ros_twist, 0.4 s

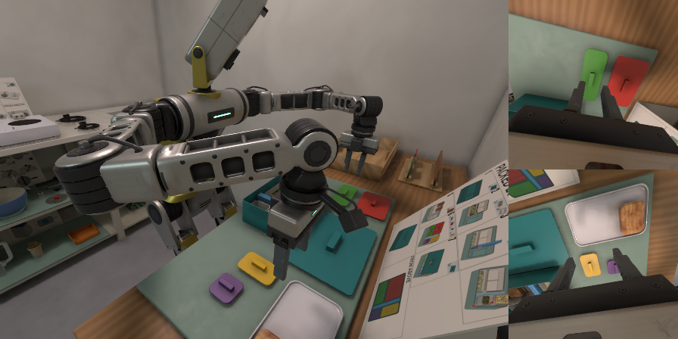R 496 -242 133, 0 1 -100, -2 -100 -1, 70. L 474 249 114, 0 1 -100, 100 -3 0, 30. Base. Camera 607 -533 449, -51 74 -44, 81 58 4

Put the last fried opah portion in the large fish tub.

right_twist: {linear: {x: 0.064, y: -0.205, z: -0.051}, angular: {x: 0.00, y: 0.00, z: 0.00}}
right_gripper: {position: 0.070}
left_twist: {linear: {x: 0.000, y: 0.000, z: 0.000}, angular: {x: 0.00, y: 0.00, z: 0.00}}
left_gripper: {position: 0.030}
cmd_vel: {linear: {x: 0.000, y: 0.000}, angular: {z: 0.000}}
